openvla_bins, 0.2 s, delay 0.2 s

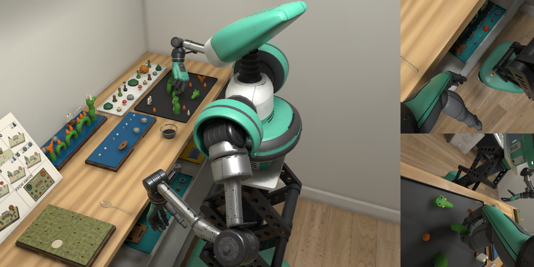R -109 -207 1846, -36 73 58, 51 68 -53, 12, tips 15 33 124, 23 59 125, 6 59 125, -10 40 59, -21 40 53. L -88 312 1321, 53 81 25, 61 -16 -78, 96, tips 15 12 123, 21 -106 124, 4 -106 125, -13 -107 122, -28 -104 102. Base. Camera 1035, 1 -79 -62

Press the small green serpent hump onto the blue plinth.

125 128 123 128 136 134 1 128 128 128 128 128 128 128 128 128 127 129 128 128 129 127 128 128 128 128 128 128 255 128 128 128 128 128 128 128 128 128 128 128 128 128 128 128 128 128 128
